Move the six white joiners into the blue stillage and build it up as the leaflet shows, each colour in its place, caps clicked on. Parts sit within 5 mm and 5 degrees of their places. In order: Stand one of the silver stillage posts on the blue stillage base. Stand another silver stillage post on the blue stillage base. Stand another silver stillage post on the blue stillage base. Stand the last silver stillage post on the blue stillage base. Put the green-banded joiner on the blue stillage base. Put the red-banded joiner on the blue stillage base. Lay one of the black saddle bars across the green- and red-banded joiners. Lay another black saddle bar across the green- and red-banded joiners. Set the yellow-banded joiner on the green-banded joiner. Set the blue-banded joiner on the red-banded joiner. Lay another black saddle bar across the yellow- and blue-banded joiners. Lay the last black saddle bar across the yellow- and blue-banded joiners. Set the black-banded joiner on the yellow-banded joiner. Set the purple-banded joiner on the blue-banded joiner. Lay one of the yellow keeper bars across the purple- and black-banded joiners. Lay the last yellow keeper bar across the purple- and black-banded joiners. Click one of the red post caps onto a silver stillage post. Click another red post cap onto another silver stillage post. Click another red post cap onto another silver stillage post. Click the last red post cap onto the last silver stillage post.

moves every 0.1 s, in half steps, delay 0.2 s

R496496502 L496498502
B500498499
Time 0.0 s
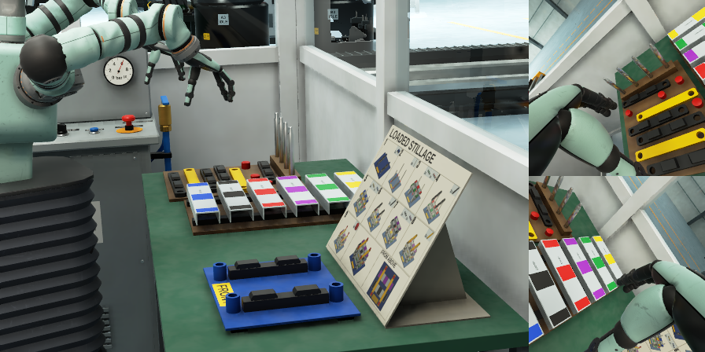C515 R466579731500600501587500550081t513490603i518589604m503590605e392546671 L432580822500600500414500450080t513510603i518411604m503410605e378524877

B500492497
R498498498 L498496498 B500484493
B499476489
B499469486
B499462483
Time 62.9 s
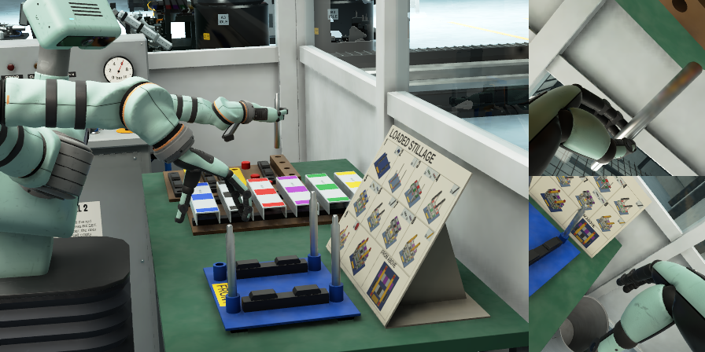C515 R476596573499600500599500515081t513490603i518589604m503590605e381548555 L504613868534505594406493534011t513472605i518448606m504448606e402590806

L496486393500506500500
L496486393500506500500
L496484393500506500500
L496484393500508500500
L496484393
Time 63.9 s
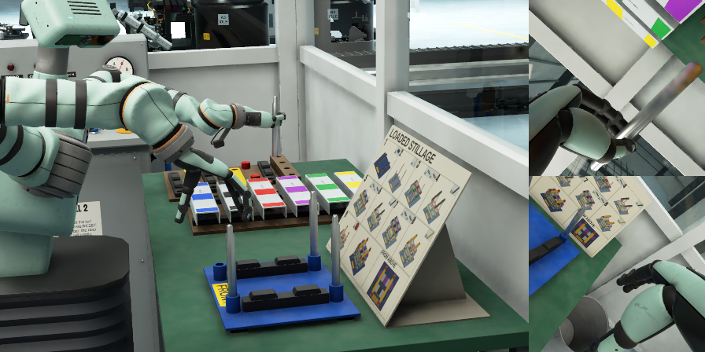C515 R476596573499600500599500515081t513490603i518589604m503590605e381548555 L502606808544506590410493544011t513472605i518448606m504448606e399580807

L496482395500506498500
L496484395500506498500
L496484395500506498500
L496484395500506498500e570548471
L495484397500504500500e577546461
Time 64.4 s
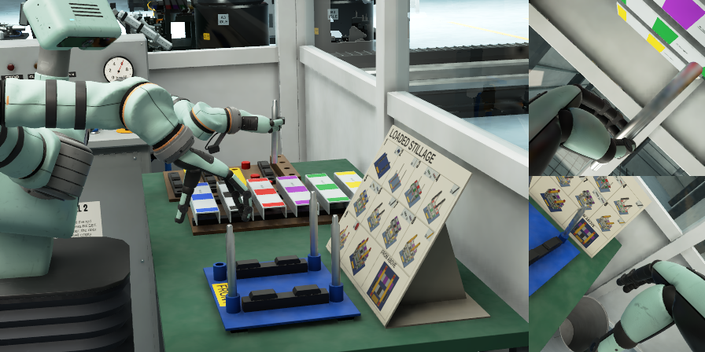C515 R476596573500600500599500515081t513490603i518589604m503590605e381548555 L502603781548506588413493548011t513472605i518448606m504448606e408588805

L496484395500504500500e580554454
L494486395500506498500e580554442
L493486397500506498500e579552432
L493486397500506500500e576550421
L491488397500508500500e568546415
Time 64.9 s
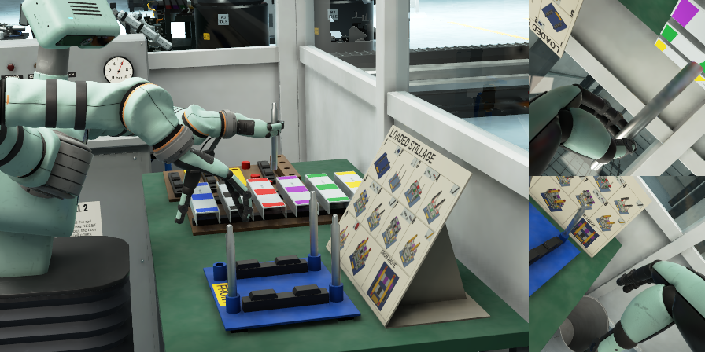C515 R476596573499600500599501515081t513490603i518589604m503590605e381547555 L501600752552505585415493553011t513472605i518448606m504448606e429603793

L487490399502510500500e556538414
L483494401502514498500e546532419
L479498400500518498500e537524427
L473502404498522500500e529516434
L469506405500526500500e522508445
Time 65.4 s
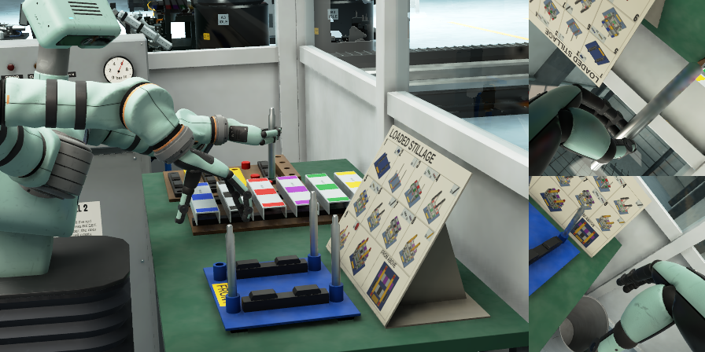C515 R476596572499600500599501515081t513490603i518589604m503590605e381548555 L498598720562505579422493562011t513472605i518448606m504448606e449616766

L465510407500532500500e519500455
L460514411500534500500e517494465
L458516415500536500500e516488473
L456518419500538500500e516484477
L458518421500538500500e518480477
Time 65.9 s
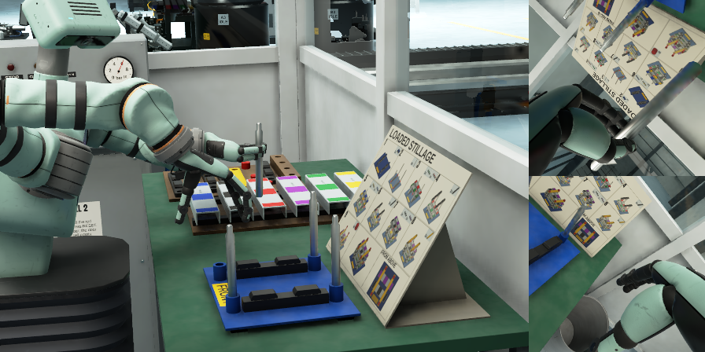C515 R476596572499600500599500515081t513490603i518589604m503590605e381547555 L491601695579505562439493579011t513472605i518448606m504448606e453618754

L458518421498538500500t501491498i499506498e518476475
L458518421500538502500e518472473
L460518421500538502500e516468471
L461520423500536500500e516468471
L463522427500536500500e514470473
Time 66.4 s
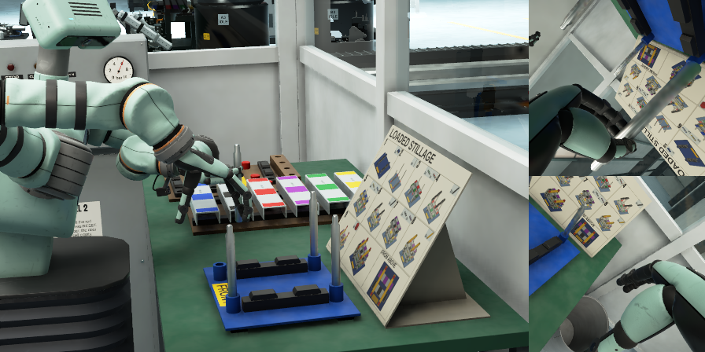C515 R476596572499600500599500515081t513490603i518589604m503590605e381548555 L480606671595505531470493595011t513473605i517448606m504449606e458613746

L470530442500530502500e510480479
L481540464500518502500e503492490
L491534485500510500500e500500498
L496516498e500498504
hold
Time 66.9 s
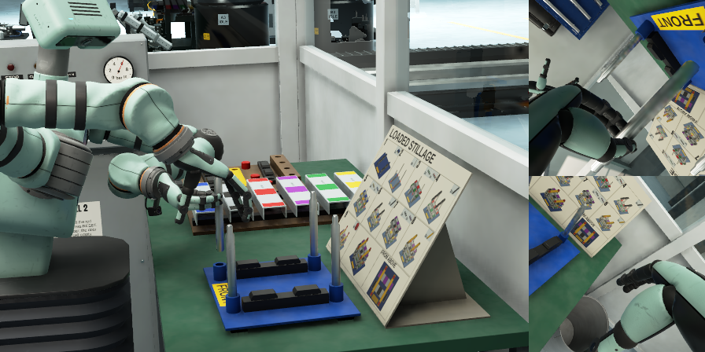C515 R476596572499600501599500515081t513490603i518589604m503590605e381547555 L472615652600505504496493600011t513473605i517448606m504449606e460609738

hold
hold
hold
hold
L496498504
hold
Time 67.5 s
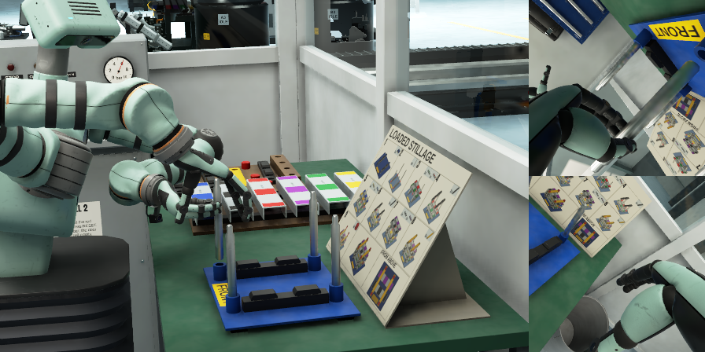C515 R476596572499600501599500515081t513490603i518589604m503590605e381547555 L472617652600505502498493600011t513473605i517448606m504449606e460608739

hold
hold
L498504504
L498512506
hold
hold
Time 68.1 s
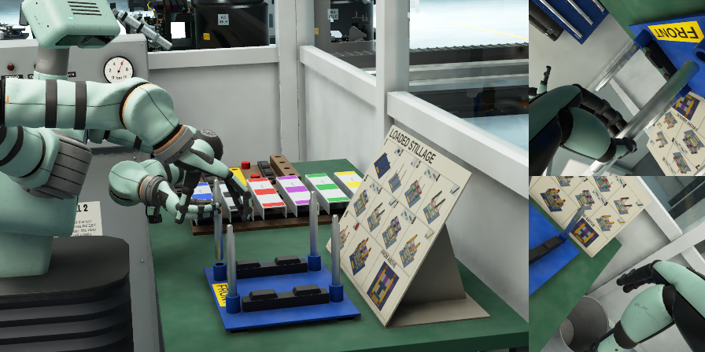C515 R476596572499600501599500515081t513490603i518589604m503590605e381547555 L471618652600505502498493600011t513473605i517448606m504449606e460609739

L498498502
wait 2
L498498502
L498500500
L498506500
L496508502t499491497i500506498m500503499
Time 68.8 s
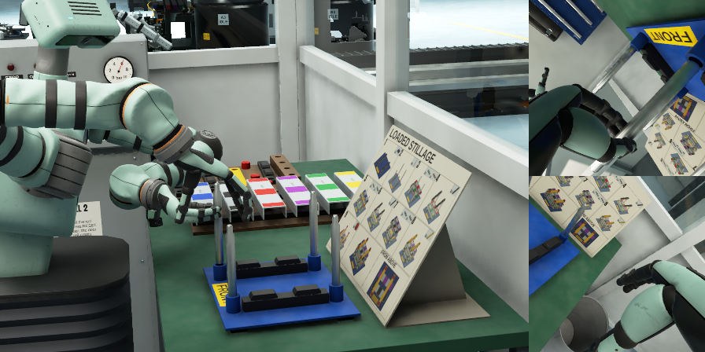C515 R476596572499600501599500515081t513490603i518589604m503590605e381547555 L471620653600505502498493600011t513473605i517448606m504449606e460610739

L496504502
hold
hold
L498504502
L498510502498500500500
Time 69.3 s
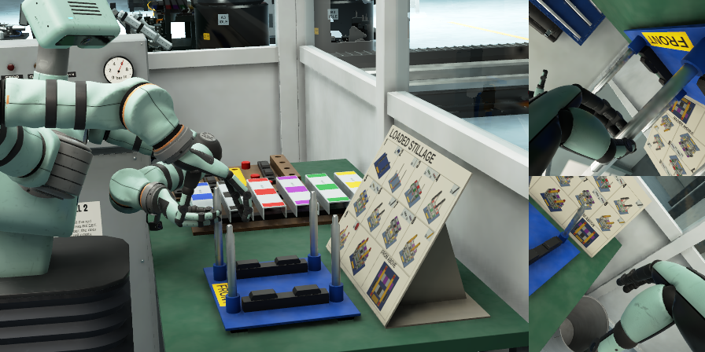C515 R476596572499600501599500515081t513490603i518589604m503590605e381547555 L471621652600505502498493600011t513472605i517448606m504449606e459611739

L498516502
L496520502
L496518502e500502498
L498512502
L498506502
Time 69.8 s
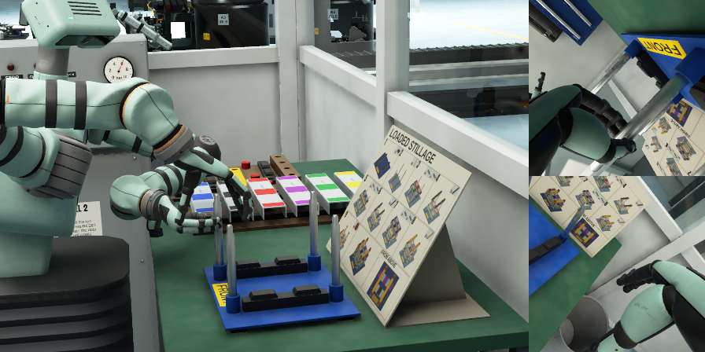C515 R476596572499600501599500515081t513490603i518589604m503590605e381547555 L471625652600505502498494600011t513472605i517448606m504449606e459613740

hold
hold
hold
L498494502t500495499i500503499m500502499
Lt499500500i500501500m500501500
Lt500501500i500499500m500499500
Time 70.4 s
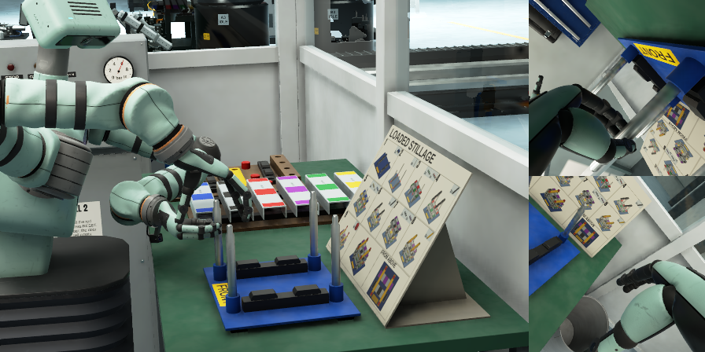C515 R476596572499600501599500515081t513490603i518589604m503590605e381547555 L471628652600505502498494600011t513473605i517448606m504449606e459613739

Lt500501500i500498500m500498500
Lt500502500i500497500m500497500
L494496502t500503500i500497500m500497500
L468498504t500508500i500493500m500492500
L447500510498496500500t500512499i500488499m500488499
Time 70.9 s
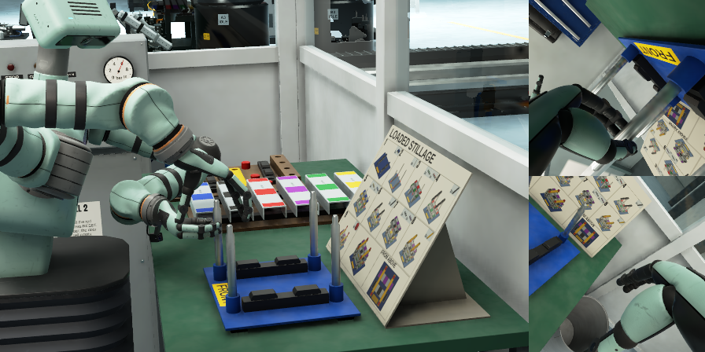C515 R476596572499600501599500515081t513490603i518589604m503590605e381547555 L471627652600505502498494600016t513475605i517446606m504446606e459613739

L475500538490486503500t500515499i500485499m500485499
L517498569483478507500t500517500i500483500m500483500e480522553
L540500585481474509500t500513500m500488500e483506571
L550500586483472509500i500494500e481504573
L552498584483472509500e477500570
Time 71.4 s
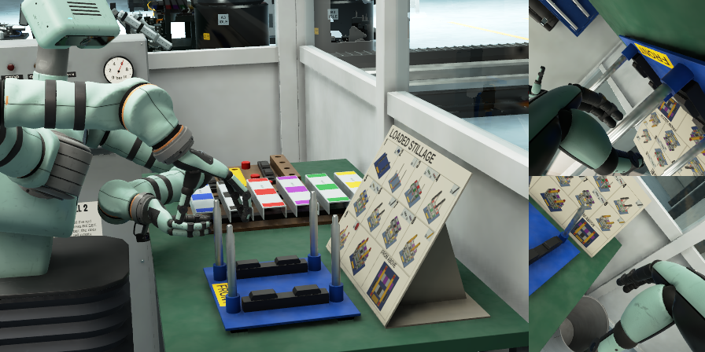C515 R476596572500600501599500515081t513490603i518589604m503590605e381547555 L467628661599508511489500599049t512491605i517429605m504429605e454621744

L552498584481472509500e475496568
L552498584481472509500e473492566
L552500584483474509500e473490562
L552498586483474509500e474486558
L552498586481472509500e472486552
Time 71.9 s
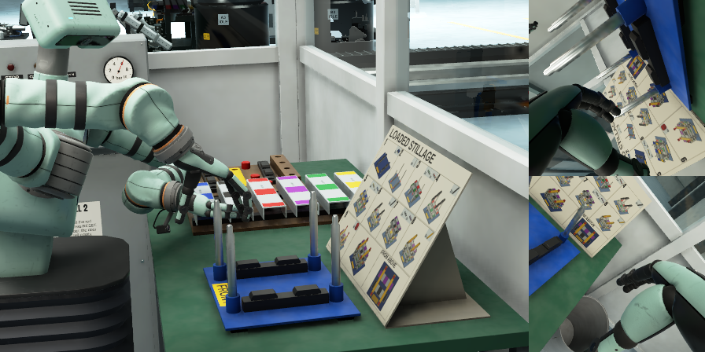C515 R476596572500600501599500515081t513490603i518589604m503590605e381547555 L482629685592521533463514592063t512499605i518423605m504423605e447620764

L554498584481472509500e475482546
L552498584483472509500e475480542
L552498586483474509500e477478538
L552498586481474511500e479476537
L552500584479474511500e482478531
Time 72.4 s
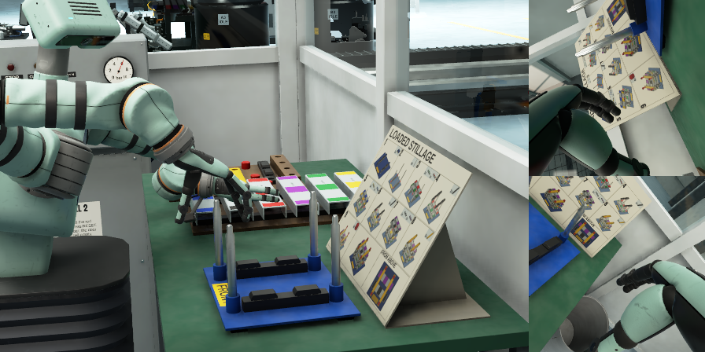C515 R476596572500600501599500515081t513490603i518589604m503590605e381547555 L498630712577538552437525574063t512499605i518423605m504423605e439614781

L550498584479474511500e484476525
L546498578477476510500e484478523
L541498571475478510500e487480519
L535498567473480510500e487480519
L532500562473482510500e489480517
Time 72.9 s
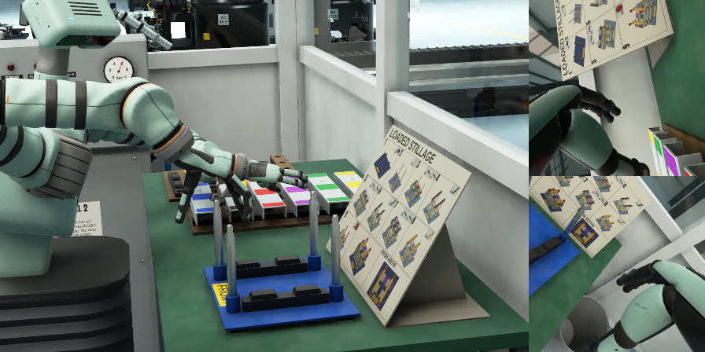C515 R476596573500600501599500515081t513490603i518589604m503590605e381547555 L512631734558557558419530551063t512499605i518423605m504423605e434607788

L530500556471484510500
L528500554469486512500
L524500552469486512500
L522500550471486510500
L521500548469488510500
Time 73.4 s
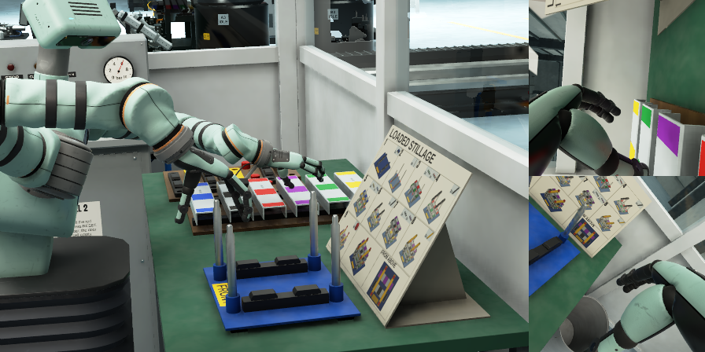C515 R476596573500600501599500515081t513490603i518589604m503590605e381548555 L520633749543576549410532530063t512499605i518423605m504423605e431603792

L521500548469488510500
L519502545469488508500
L517502543469488508500
L517502543467488510500
L517502543467488510500
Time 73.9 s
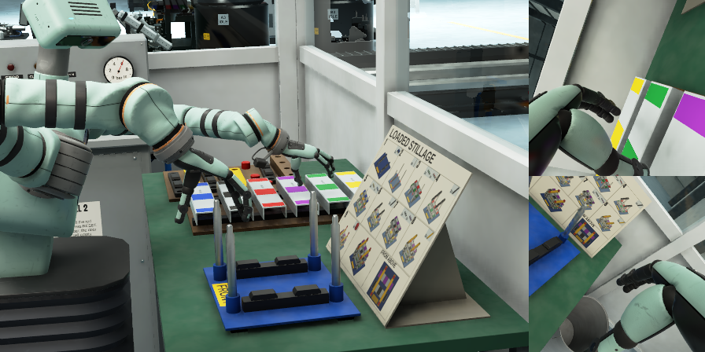C515 R476596573500600500599500515081t513490603i518589604m503590605e381548555 L526634763529592527404528507063t512499605i518423605m504423605e429599794

L517502541467488508500
L515502541467490508500
L515502541469490510500
L515502537471490508500
L508500523482494503500
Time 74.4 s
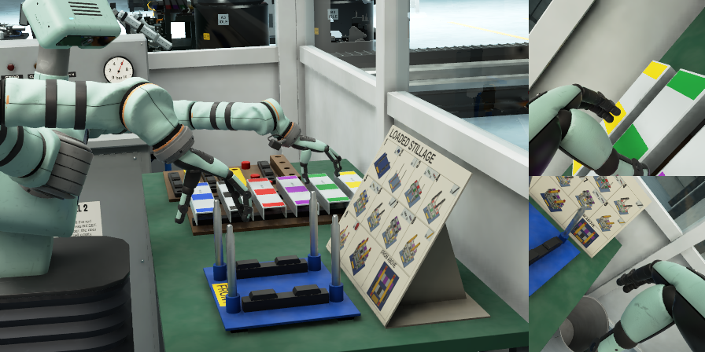C515 R476596573500600500599500515081t513490603i518589604m503590605e381548555 L531636773519598501402519491063t512499605i518423605m504423605e429598794

hold
L496498502500498500500
hold
hold
hold
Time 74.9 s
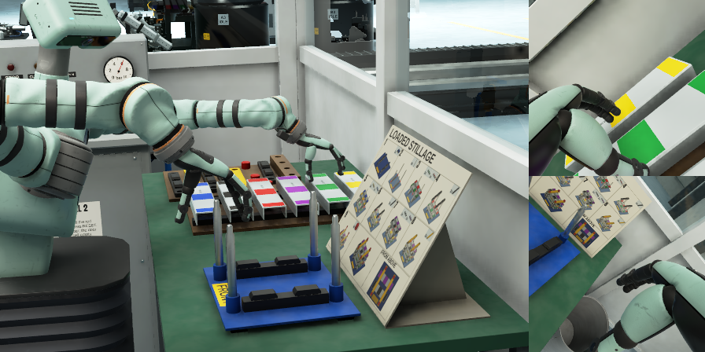C515 R476596573500600500599500515081t513490603i518589604m503590605e381548555 L533637777516598488402514483063t512499605i518423605m504423605e430598794

hold
L498496498
hold
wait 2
L498518500
L498538498
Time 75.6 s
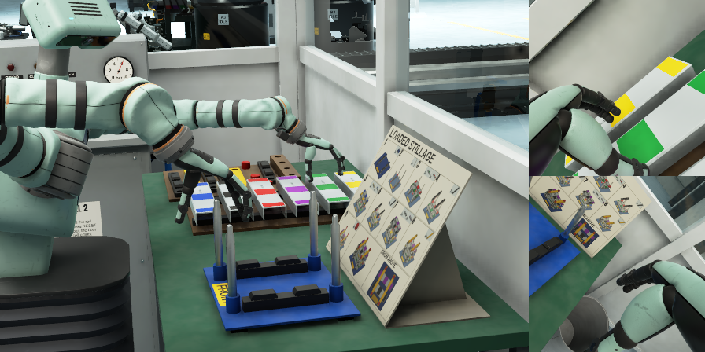C515 R476596573499600500599500515081t513490603i518589604m503590605e381548555 L533637777516598488402514483063t512499605i518423605m504423605e430598794

L500540498
L500532500500502500500
L498518500e502504496
hold
hold
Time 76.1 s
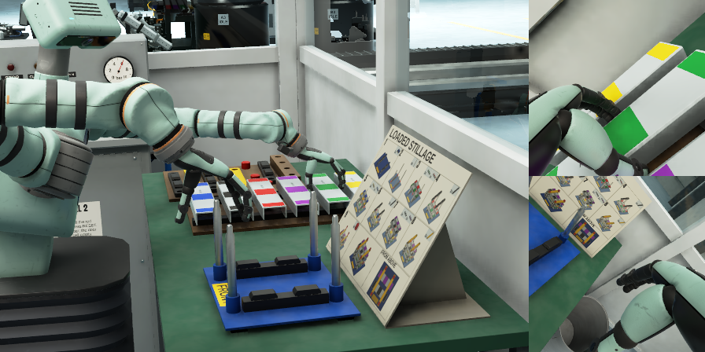C515 R476596573499600500599500515081t513490603i518589604m503590605e381548555 L533646777515598488402513484063t512499605i518423605m504423605e430602792

hold
Lt500499500i500503500m500503500
Lt500497500i500505500m500505500
Li500505500m500505500
Lt500497500i501500500m500505500
Lt500497500i500499500m500505500
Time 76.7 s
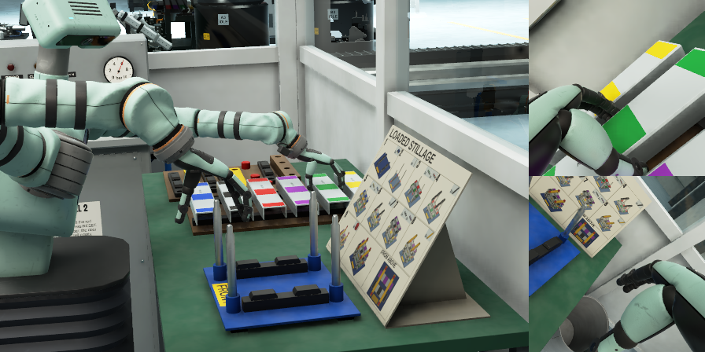C515 R476596573499600500599500515081t513490603i518589604m503590605e381547555 L533646777516598488402514484058t512497605i517426605m504426605e430602792

Lt500497500m499500500
Lt500501500i500501500m499500500
Lt500494500i500505500m500503499
Lt501487499i500510500m501506499
Lt501482498i500512499m501507499
L498492500
L498470500t501482498i499512499m500509499
L496446498
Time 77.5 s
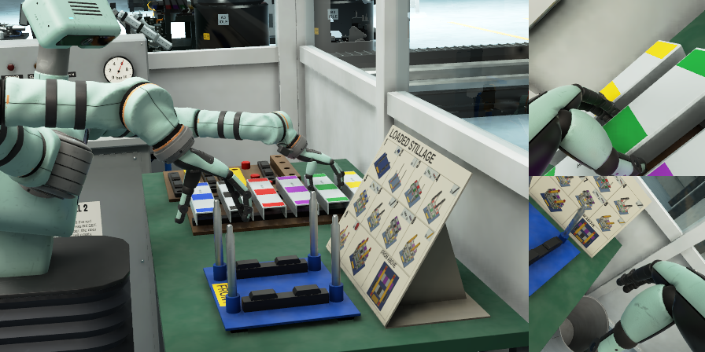C515 R476596573499600500599500515081t513490603i518589604m503590605e381547555 L533646777515598488402514484052t513493605i518429605m504429605e430602792

L495432492t501481498
L491424479i500511499
L483428455
L477432430
L474434420500498500500
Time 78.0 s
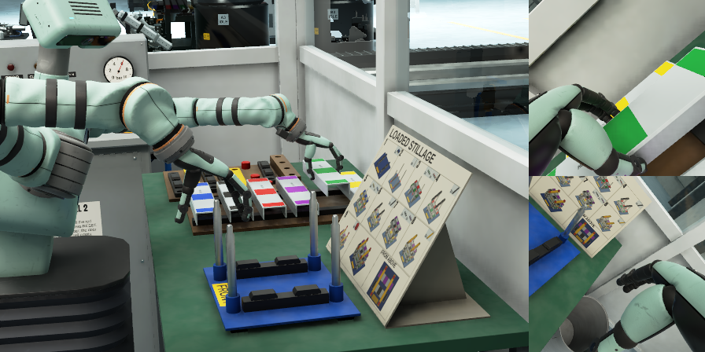C515 R476596573500600500599500515081t513490603i518589604m503590605e381547555 L532631774516598488402514484051t513493605i518430605m503430605e430594794

L472436416
L472438416
L472440416
L470446412
L471452408
